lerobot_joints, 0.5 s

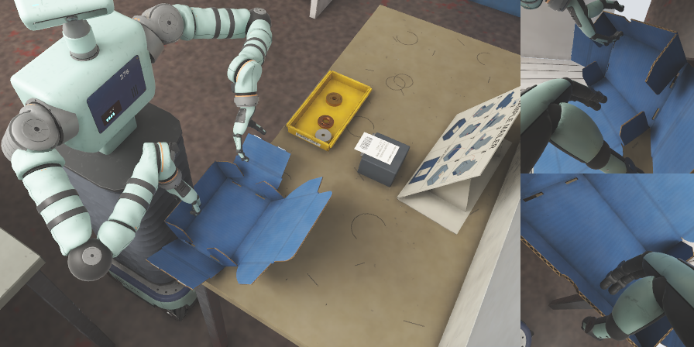R joints 60 39 -75 134 86 -124 145, 300 -65 955, -25 0 -97, 97 -1 -25, 40, tips 13 14 104, 18 66 105, 4 69 105. L joints 42 64 -37 134 88 -75 -9, 397 144 1059, 51 8 -86, 2 99 10, 81, tips 12 10 103, 18 -90 104, 3 -90 105. Torso joints 329. Base. Camera 816 -519 2063, -29 48 -83, 85 52 0
{"right_j1.pos": 59.9, "right_j2.pos": 39.3, "right_j3.pos": -74.5, "right_j4.pos": 134.3, "right_j5.pos": 85.8, "right_j6.pos": -124.4, "right_j7.pos": 144.7, "right_grip.pos": 50, "right_thumb_x.pos": 13.2, "right_thumb_y.pos": 14.4, "right_thumb_z.pos": 104.1, "right_index_x.pos": 17.6, "right_index_y.pos": 65.5, "right_index_z.pos": 105.0, "right_middle_x.pos": 3.5, "right_middle_y.pos": 69.2, "right_middle_z.pos": 104.7, "left_j1.pos": 42.2, "left_j2.pos": 63.6, "left_j3.pos": -36.8, "left_j4.pos": 134.3, "left_j5.pos": 87.5, "left_j6.pos": -75.1, "left_j7.pos": -9.4, "left_grip.pos": 100, "left_thumb_x.pos": 12.5, "left_thumb_y.pos": 10.5, "left_thumb_z.pos": 103.1, "left_index_x.pos": 17.7, "left_index_y.pos": -89.7, "left_index_z.pos": 104.0, "left_middle_x.pos": 3.2, "left_middle_y.pos": -89.8, "left_middle_z.pos": 104.9, "t1.pos": 329.3, "forward.pos": 0.0, "left.pos": 0.0, "turn_left.pos": 0.0}

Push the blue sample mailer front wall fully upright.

{"right_j1.pos": 59.1, "right_j2.pos": 39.2, "right_j3.pos": -74.7, "right_j4.pos": 133.8, "right_j5.pos": 84.7, "right_j6.pos": -124.0, "right_j7.pos": 143.9, "right_grip.pos": 40, "right_thumb_x.pos": 12.5, "right_thumb_y.pos": 19.7, "right_thumb_z.pos": 104.8, "right_index_x.pos": 17.7, "right_index_y.pos": 58.4, "right_index_z.pos": 105.4, "right_middle_x.pos": 3.5, "right_middle_y.pos": 61.5, "right_middle_z.pos": 105.5, "left_j1.pos": 42.1, "left_j2.pos": 63.5, "left_j3.pos": -36.8, "left_j4.pos": 134.3, "left_j5.pos": 87.5, "left_j6.pos": -75.1, "left_j7.pos": -9.4, "left_grip.pos": 100, "left_thumb_x.pos": 12.9, "left_thumb_y.pos": 10.6, "left_thumb_z.pos": 102.8, "left_index_x.pos": 17.7, "left_index_y.pos": -89.5, "left_index_z.pos": 104.1, "left_middle_x.pos": 3.2, "left_middle_y.pos": -90.0, "left_middle_z.pos": 105.1, "t1.pos": 329.5, "forward.pos": 0.0, "left.pos": 0.0, "turn_left.pos": 0.0}
